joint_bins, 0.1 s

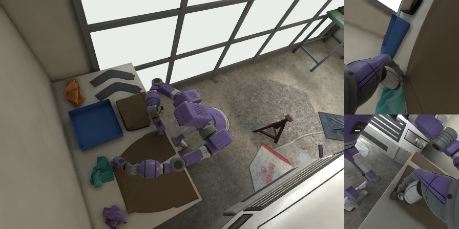R joints 60 71 -23 140 104 -73 -31, 313 -155 21, -8 3 -100, 3 100 3, 0, tips 16 45 122, 24 55 125, 4 54 124, -13 52 122. L joints 117 -1 -75 31 101 -48 -81, 745 -85 18, 50 -7 -86, 2 100 -7, 0, tips 16 -46 122, 21 -59 126, 4 -49 121, -12 -51 122. Torso joints 268. Base. Camera 756 294 1469, -36 -32 -87, -83 54 15

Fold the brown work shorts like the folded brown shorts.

142 120 126 129 130 119 139 0 128 128 128 128 128 128 128 128 128 128 128 128 130 131 128 133 127 126 132 0 128 128 128 128 128 128 128 128 128 128 129 128 128 128 128 128
